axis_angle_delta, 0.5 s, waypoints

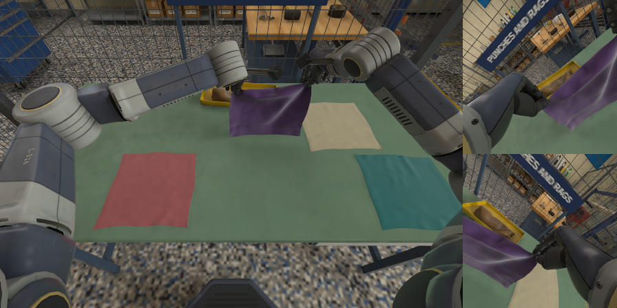R 647 -228 1104, 30 0 -95, 95 4 30, 0, tips 15 41 124, 23 52 126, 4 51 125, -13 47 122, -27 48 109. L 647 -17 1081, 29 0 -96, -95 10 -29, 0, tips 15 -39 125, 21 -50 126, 4 -48 124, -13 -47 122, -28 -49 109. Base. Head 0 52. Camera 110 -1 1451, 61 0 -79, 0 -100 0

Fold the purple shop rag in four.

right position: -1.4 0.2 -3.7; rotation: -0.01 0.98 0.18 1.6; thumb: 0.4 3.2 -1.6; index: -0.4 -1.9 -0.9; middle: 0.1 -0.8 -0.4; ring: 0.0 0.1 0.0; little: 0.0 0.1 0.0
left position: -1.4 0.1 -3.4; rotation: -0.06 1.00 0.05 1.5; thumb: 0.4 -3.2 -1.6; index: -0.2 1.9 -0.9; middle: 0.2 0.6 -0.4; ring: 0.0 -0.1 0.0; little: 0.0 0.0 0.0
base: -0.1 0.0 0.0
